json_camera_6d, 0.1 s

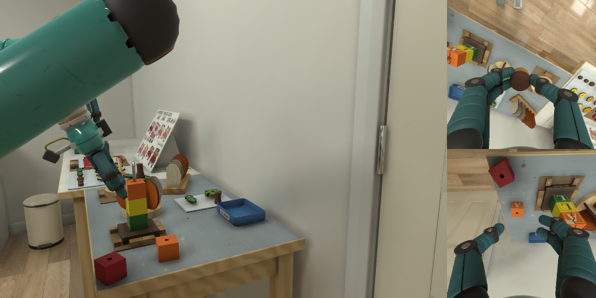R -217 76 652, 40 84 36, -46 -16 88, 56, tips 0 -38 146, 12 36 147, -12 34 147. L -391 -59 902, 2 98 18, -76 -10 64, 22, tips 0 20 145, 12 -19 146, -12 -20 146. Base. Camera 361, -2 -98 -18
{"right": {"position": [-0.217, 0.076, 0.652], "rotation": [-0.796, 0.512, -0.322, -0.455, -0.157, 0.876], "gripper": 0.056, "thumb": [0.000, -0.038, 0.146], "index": [0.012, 0.036, 0.147], "middle": [-0.012, 0.034, 0.147]}, "left": {"position": [-0.391, -0.059, 0.902], "rotation": [-0.649, 0.147, -0.747, -0.761, -0.105, 0.640], "gripper": 0.022, "thumb": [0.000, 0.020, 0.145], "index": [0.012, -0.019, 0.146], "middle": [-0.012, -0.020, 0.146]}, "base": [0.000, 0.000, 0.000]}

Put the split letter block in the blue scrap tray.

{"right": {"position": [-0.218, 0.044, 0.649], "rotation": [-0.796, 0.512, -0.322, -0.454, -0.155, 0.877], "gripper": 0.081, "thumb": [0.000, -0.049, 0.146], "index": [0.012, 0.048, 0.147], "middle": [-0.012, 0.048, 0.147]}, "left": {"position": [-0.390, -0.059, 0.903], "rotation": [-0.649, 0.147, -0.747, -0.761, -0.105, 0.640], "gripper": 0.008, "thumb": [0.000, 0.005, 0.140], "index": [0.012, -0.009, 0.143], "middle": [-0.012, -0.007, 0.142]}, "base": [0.000, 0.000, 0.000]}
